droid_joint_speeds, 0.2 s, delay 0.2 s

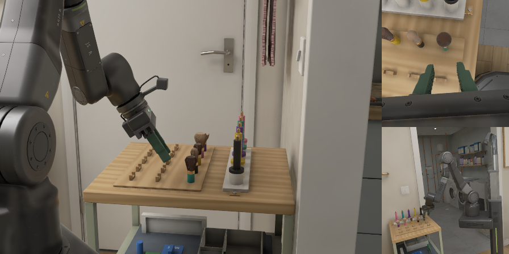R joints -39 37 117 -64 35 -48, 470 153 79, 43 -31 -85, -59 -81 0, 38. Torso joints 436. Base. Camera -149 -686 416, 62 74 -25, 77 -64 0

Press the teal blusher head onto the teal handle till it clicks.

[0.21, 0.18, -0.01, -0.37, -0.15, 0.22, 0.65, 0.000, 0.000, 0.000, 0.00]
